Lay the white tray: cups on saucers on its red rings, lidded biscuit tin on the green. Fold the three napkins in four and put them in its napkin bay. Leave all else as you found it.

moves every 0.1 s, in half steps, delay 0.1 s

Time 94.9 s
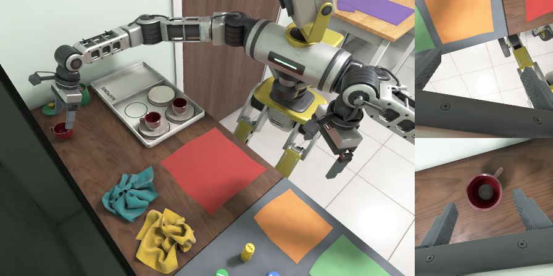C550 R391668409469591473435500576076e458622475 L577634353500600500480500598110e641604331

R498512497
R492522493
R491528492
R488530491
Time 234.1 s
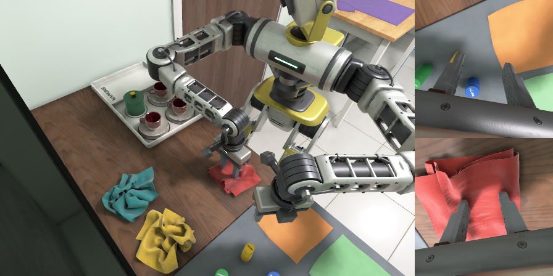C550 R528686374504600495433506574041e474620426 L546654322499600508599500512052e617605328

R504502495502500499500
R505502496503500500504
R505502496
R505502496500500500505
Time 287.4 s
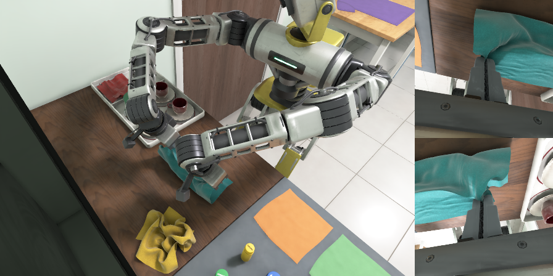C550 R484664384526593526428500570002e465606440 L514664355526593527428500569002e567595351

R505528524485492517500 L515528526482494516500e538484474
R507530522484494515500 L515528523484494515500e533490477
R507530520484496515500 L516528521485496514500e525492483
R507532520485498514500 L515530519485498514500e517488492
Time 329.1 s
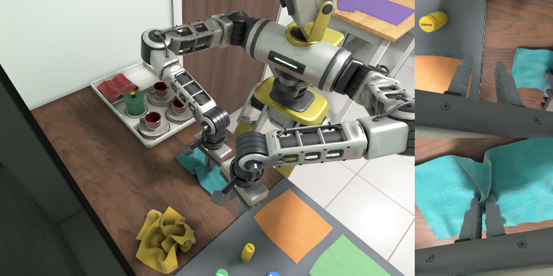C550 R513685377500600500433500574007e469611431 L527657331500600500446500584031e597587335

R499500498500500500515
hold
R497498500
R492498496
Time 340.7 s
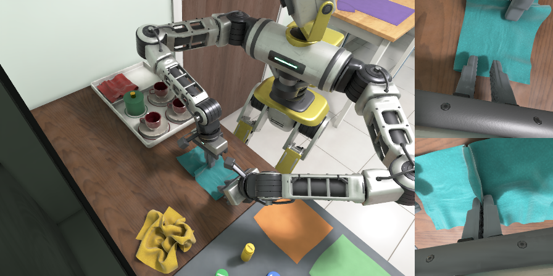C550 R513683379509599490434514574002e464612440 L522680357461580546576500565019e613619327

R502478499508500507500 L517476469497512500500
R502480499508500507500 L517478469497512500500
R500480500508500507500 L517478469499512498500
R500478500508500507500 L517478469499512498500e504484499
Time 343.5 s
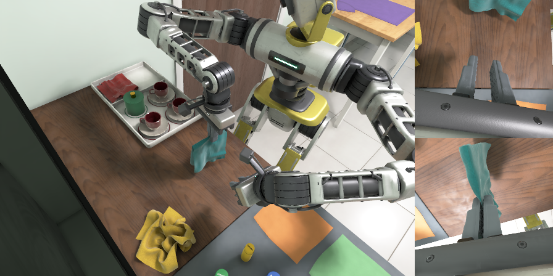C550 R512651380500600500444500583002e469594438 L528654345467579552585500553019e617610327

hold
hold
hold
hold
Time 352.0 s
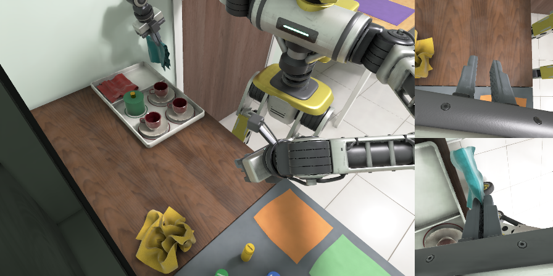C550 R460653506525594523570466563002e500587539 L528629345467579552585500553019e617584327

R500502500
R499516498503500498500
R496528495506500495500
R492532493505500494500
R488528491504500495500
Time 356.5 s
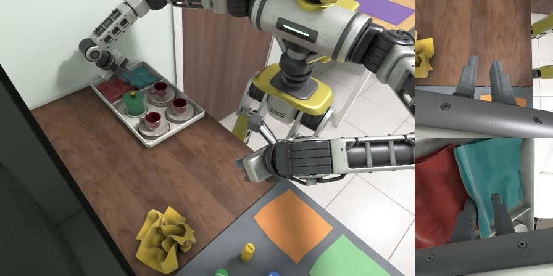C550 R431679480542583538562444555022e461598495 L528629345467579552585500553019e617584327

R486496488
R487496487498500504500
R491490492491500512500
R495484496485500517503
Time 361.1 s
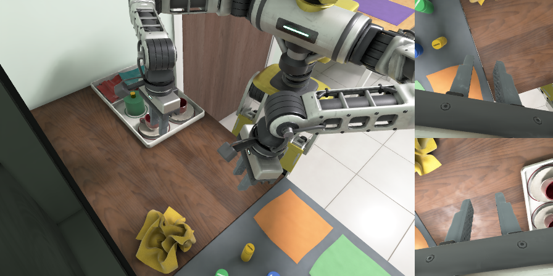C550 R476635372491599495437498578031e463583444 L525630332481598502479494598028e607564332

R527502447497480502500 L500500493498480491500
R525502451497480502500 L500500493497478490500
R523500455496482501500 L500500493496480491500
R519500463496486501500 L501500494497482492500
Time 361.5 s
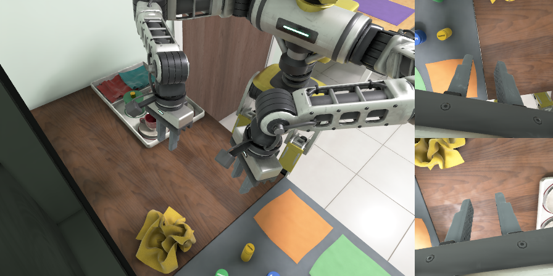C550 R483635360491599491425499567031e468584434 L525630330488599498463497593031e602563334

R511500479498492501500 L500500497499488496500e490490507
R504500492
hold
hold
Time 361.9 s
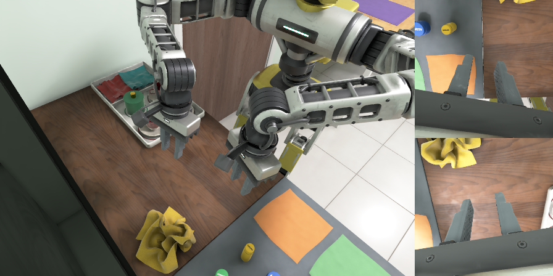C550 R485635354491599489421499561031e471584430 L525630329492600496454500589031e600561335

hold
R500508500e500500503 L500508500e500508500
R500522500e500514503 L500522500e500522500
R500536500e498534501 L500536500e500536500
R500548500e498546501 L500548500e499544498
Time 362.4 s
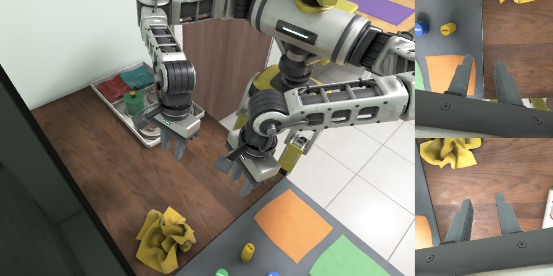C550 R485637354491599489421500562031e471585430 L525633329492600496454500589031e600563335

R500550500e498546501 L500550500e499546498
R500546500e498544501 L500546500e499544498
R500540500e498540501 L500542500e500540500
R500538500e498538501 L500538500e500538500
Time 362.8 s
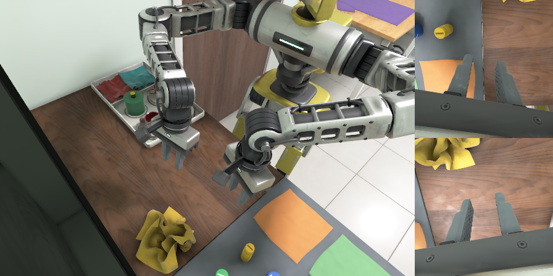C550 R486648354491599489421500562031e470595430 L525643329492600496454500589031e600573335

R500536500e498536501 L500536500e500538500
R500536500e498538501 L500536500e500538500
R500538500e500538500 L500538500e500538500
R500538500e500538500 L500536500e500538500
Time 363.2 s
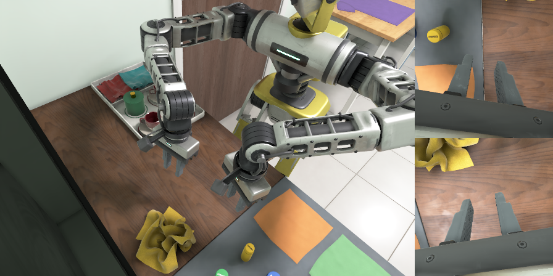C550 R486656354491599489421500562031e470604430 L525652329492600496455500589031e600581335

R500530500e500534500 L500530500e501534502
R500516500e500522500 L500516500e502524503
hold
hold
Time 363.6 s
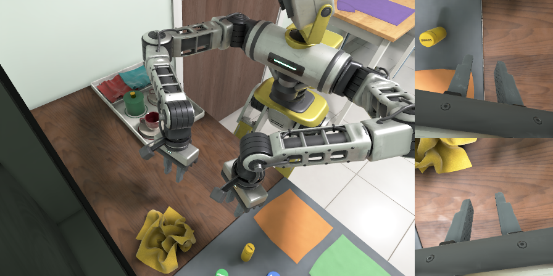C550 R485663354491599489421500562031e470611430 L525658329492600496455500589031e600589335

hold
hold
R499504496
R499510478
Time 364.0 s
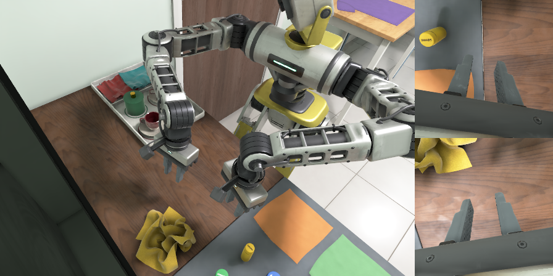C550 R485662354491599489421500562031e471611430 L525658329492600496455500589031e600589335

R497516460502500499500
R498524451503500498500
R498528451
R496534455500500497500
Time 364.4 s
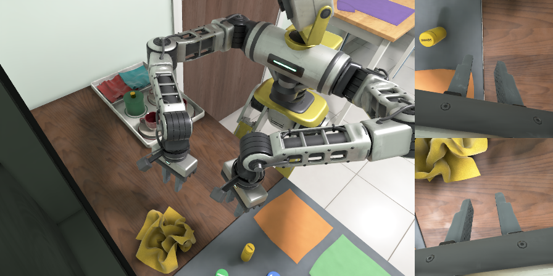C550 R485666347492599491421500561031e475613423 L525658329492600496455500589031e600589335

R497536460500500497500
R497544467503500498500
R498546474
R499542486
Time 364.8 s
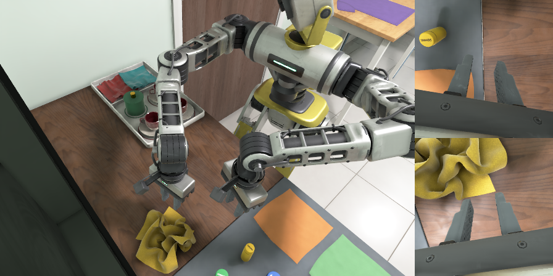C550 R484674338494600493421500562031e484618415 L525658329492600496455500589031e600589335

R501534494
R499532498
R502532499
R500524500
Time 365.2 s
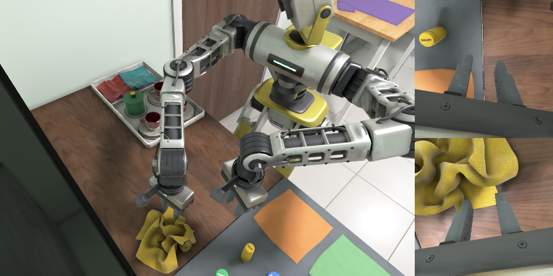C550 R484682336494600493421500561031e487622412 L525658329492600496455500589031e600589335

R500514500
R500512500
R500512500
hold
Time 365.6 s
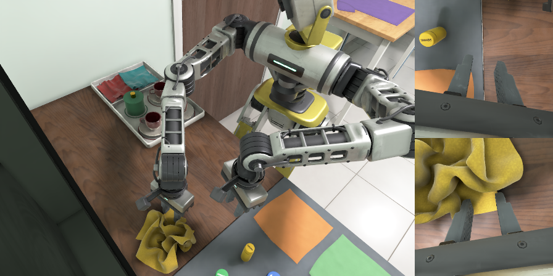C550 R485686336494600493421500561031e488624412 L525658329492600496455500589031e600589335

hold
R502508499502500499492
R502508499502500499490
R503508498
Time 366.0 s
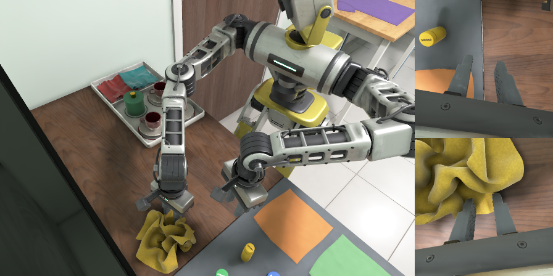C550 R485686336495600493421500561022e488624412 L525658329492600496455500589031e600589335

R503508498500500500492
hold
R504508499500500500496
hold
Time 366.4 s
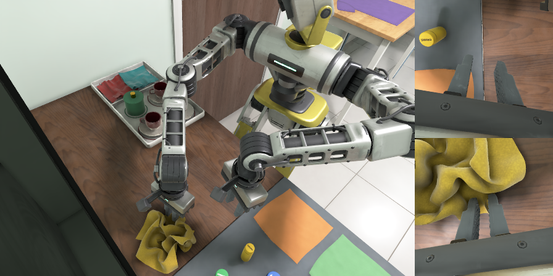C550 R485686336495600493421500562009e489625411 L525658329492600496455500589031e600589335

R503508498500500500495
R505508496500500500495
R506508498
R506508498
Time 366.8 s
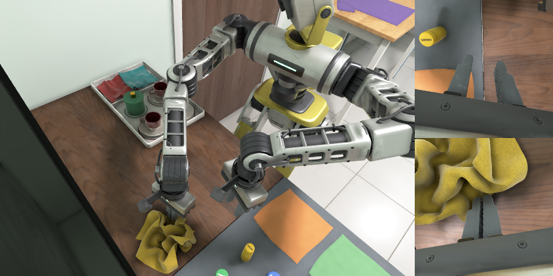C550 R486686335494600493421500562002e489625411 L525658329492600496455500589031e600589335

hold
hold
hold
R501496504
R502486509
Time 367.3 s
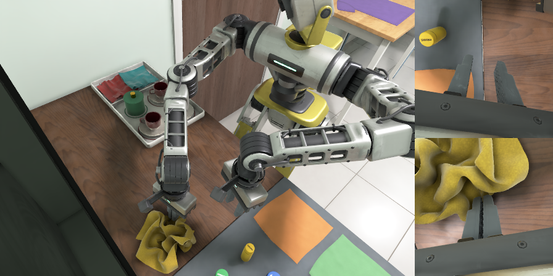C550 R486686335494600493421500562002e490625411 L525658329492600496455500589031e600589335

R499476511e481482512
R500472510e484478509
R499472508
R499474508
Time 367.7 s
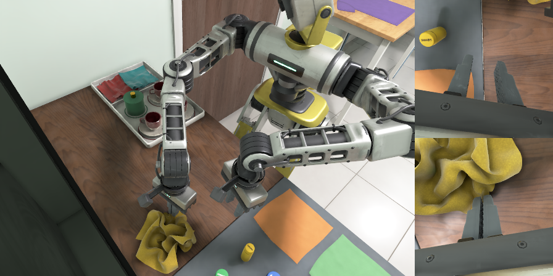C550 R486682337494600493421500562002e486621413 L525658329492600496455500589031e600589335

R499484506
hold
hold
R500496510500500497500 L498502501
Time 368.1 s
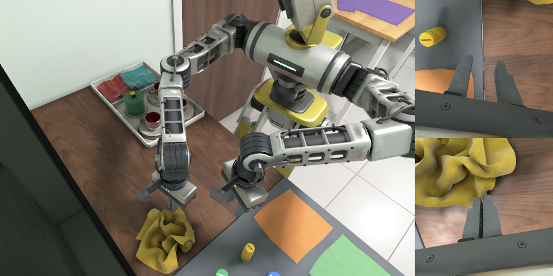C550 R486678338494600493421500562002e485620414 L525658329492600496455500589031e600589335

R501490517500502497500 L498502504500498500500
R499486521500504497500 L496504505500496497500
R498486524499504496500 L498504504
R497486530499504496500 L499504506502498499500
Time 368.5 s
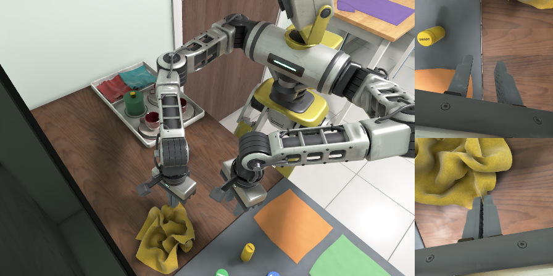C550 R486676341496600493422501563002e481619417 L525658330493600496453500588031e599589335

R499482531499504496500 L498504507502496499500
R499480531499504496500 L496504508502496499500
R498480534499506496500 L496504508502496496500
R500480536499506496500 L496504508
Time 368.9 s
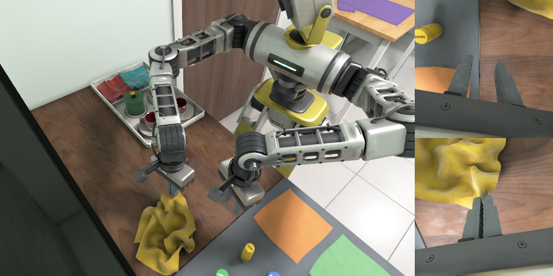C550 R485673348499600492424504565002e475618424 L524659331494600497451500587031e598589335

R500480536500506493500 L496506508502496499500
R500480536500506493500e478486534 L496506508502496499500
R500480536499504496500 L496504508500496497500
R498478534499504496500 L496502508500496497500
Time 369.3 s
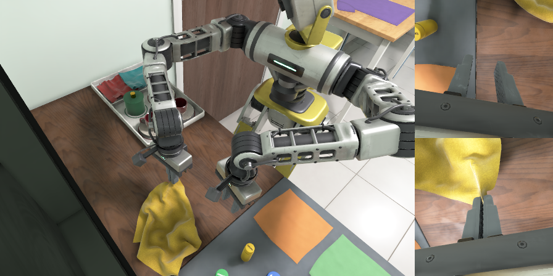C550 R485668356503600491428508568002e469616431 L523660333496600498449500586031e596590336

R498478534501506494500 L496504508502496499500
R497482532501506494500 L498506507503496498500
R499484531499504496500 L498504507
R499484528499504496500 L498504507500498497500
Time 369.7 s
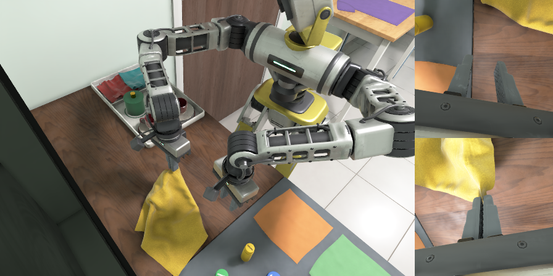C550 R485664363506599490431511571002e465614438 L522661335498600499446500584031e594590336

R499484526499504496500 L498504507500496497500
R500486523499504496500 L498504504
R500490520 L498504504502498499500
R499494511
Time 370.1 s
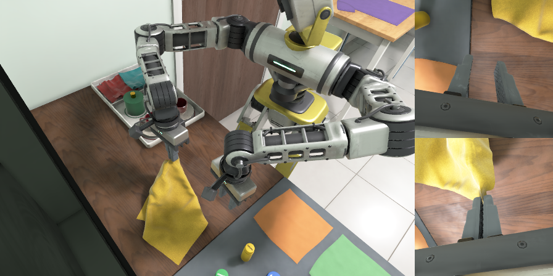C550 R485660369509599489433514573002e463613445 L522662336500600499444500583031e592591337

R500498503502500499500
hold
hold
hold
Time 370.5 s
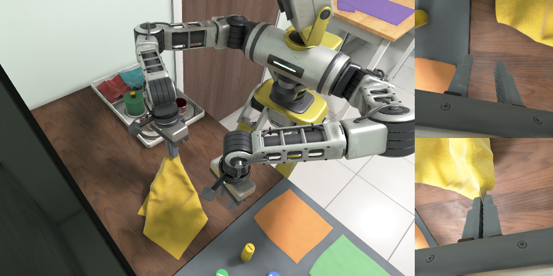C550 R485659370509599490433514573002e462613446 L522662336500600500444500583031e592591337

R503490500 L506498501500510503500
R507476500500500497500 L511498501498518504500e518492494
R512466499502500496500 L515496503499524506500e522490493
R512464499504500495500 L517498502499526506500
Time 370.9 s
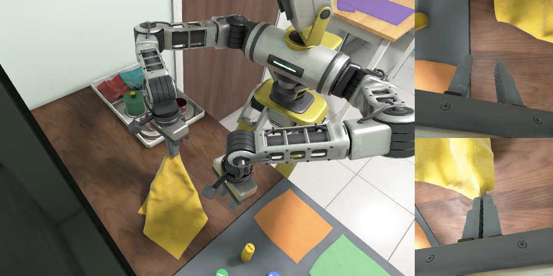C550 R485657370510599490433514573002e462612445 L523662337499600500450500586031e594590336

R512460499504500495500 L517498502499526506500
R513456500504498495500 L517496502499528506500
R514452499504498495500 L517496502498530507500
R514452499502500493500 L518496504498530507500
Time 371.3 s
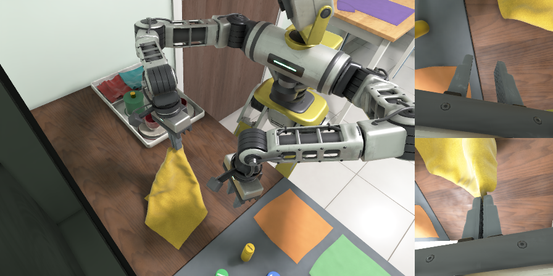C550 R488648370514599493434515573002e464608443 L527661337494600500468498595031e600590334

R514452499502500493500 L518496504499530506500
R514452499504498495500 L518498504499530506500
R514452499505498494500 L518498504499530506500
R514454499504498495500 L518496504499530506500e529500495
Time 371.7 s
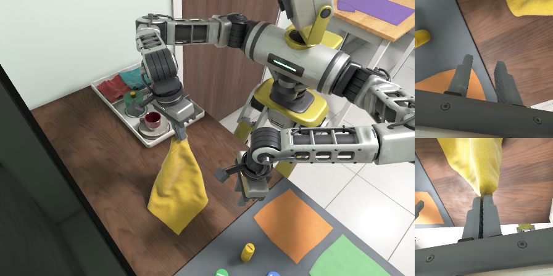C550 R491638370518598495434516573002e465604440 L531661338489599500491499600031e607591332

R513458500504500495500 L518496504499528506500
R512462499504500495500 L517498502499526506500
R512468499502498496500 L515500503499524506500
R507474500502500496500 L512498503501520504500
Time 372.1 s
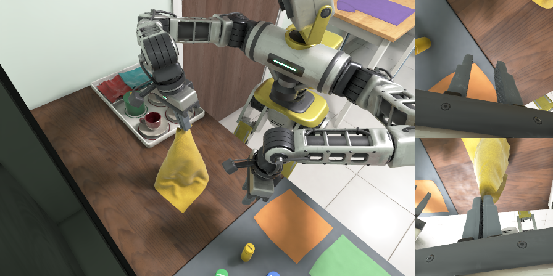C550 R494628370523597498434517573002e468600437 L534660339485599502513500599031e613592331

R504484499500500497500 L507498502500512503500
hold
R500500500
hold
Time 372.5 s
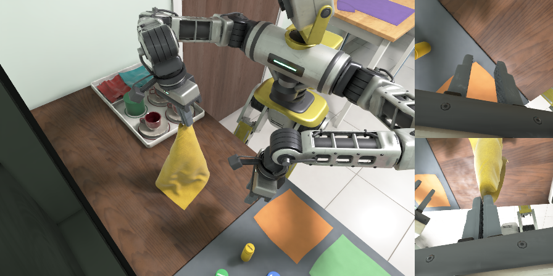C550 R495624370524597499434518573002e469598436 L536660339483598504523500597031e616593331

hold
hold
hold
hold
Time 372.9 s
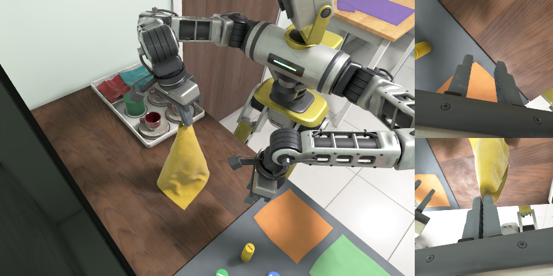C550 R495624370524597499434518573002e469598436 L536660339483598504522500597031e616593331

hold
hold
hold
hold
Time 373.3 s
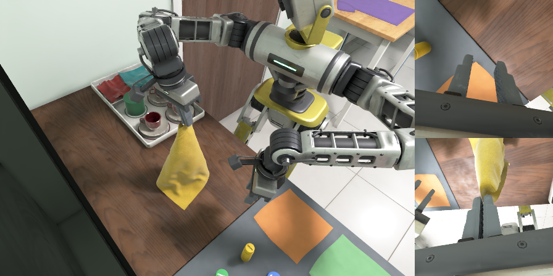C550 R495625370524597499434518573002e469598436 L536660339483598504522500597031e616593331

hold
hold
hold
hold
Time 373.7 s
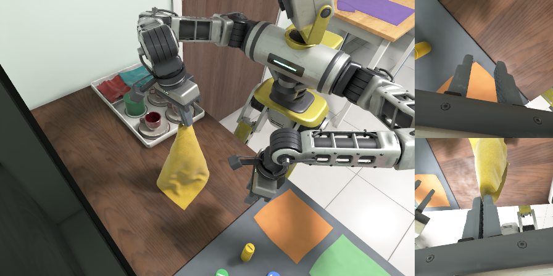C550 R495625370524597499434518573002e469598436 L536660339483598504522500597031e616593331

hold
hold
hold
hold
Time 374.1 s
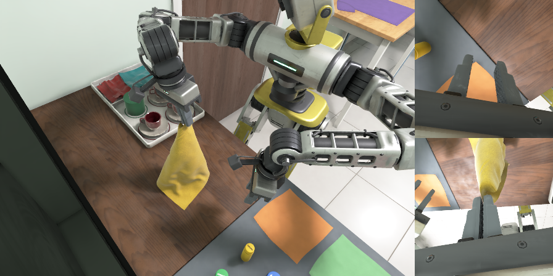C550 R495625370524597499434518573002e469598436 L536660339483598504522500597031e616593331

hold
hold
hold
hold
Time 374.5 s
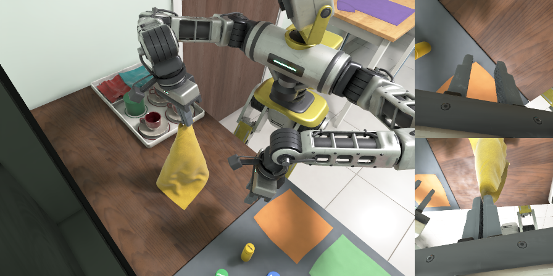C550 R495625370524597499434518573002e469598436 L536660339483598504522500597031e616593331

hold
R499500498501508502500 L503500500500502500500
R499500496502516503500 L504500502501504502500
R501500494502522503500 L505500504502506503500
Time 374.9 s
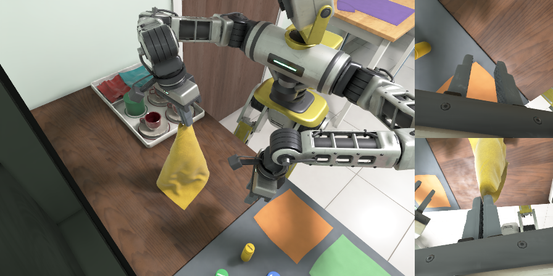C550 R495625370524597498436517574002e469598436 L536660339483598504523500597031e616593331

R501500494502524503500e502488503 L507500502502506503500
R499500496504526505500 L507500502500506503500
R499500496504528505500 L505500504500506503500
R501500494504528505500 L504498502502506503500
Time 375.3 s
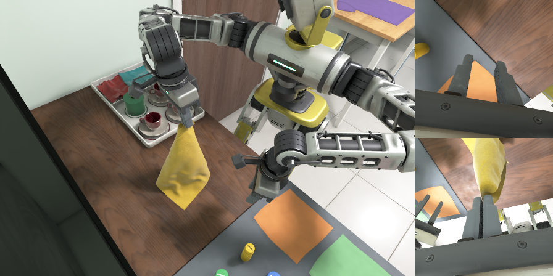C550 R495624368521598496449514585002e469596437 L538660340481598505527500596031e619594331

R500500493504528505500 L504500502502506503500
R500500493504530505500 L507500502500506503500
R500500493504532505500 L507500502500506503500
R500500493504532505500 L504500502501506502500
